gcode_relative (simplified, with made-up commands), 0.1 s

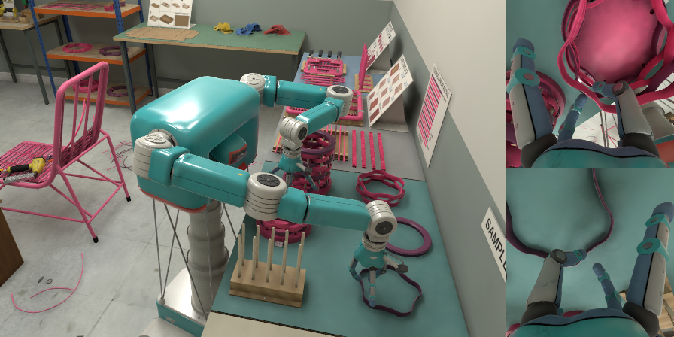R 618 -120 51, 0 1 -100, -91 -42 0, 18, tips 0 -16 123, 94 0 110, 0 16 123, -94 0 110. L 289 98 110, 0 -2 -100, 28 -96 2, 15, tips 0 14 123, 89 0 114, 0 -14 123, -89 0 114. Base. Camera 680 -919 880, -39 74 -54, 88 47 2

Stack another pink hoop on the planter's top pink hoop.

T1 G91 G1 X0.0 Y0.0 Z0.0 A0.0 B0.0 C0.0 S17.8
T2 G91 G1 X-0.2 Y0.0 Z3.8 A0.0 B0.0 C0.0 S17.0
T2 M100 (ring) -1.8 0.0 -1.0
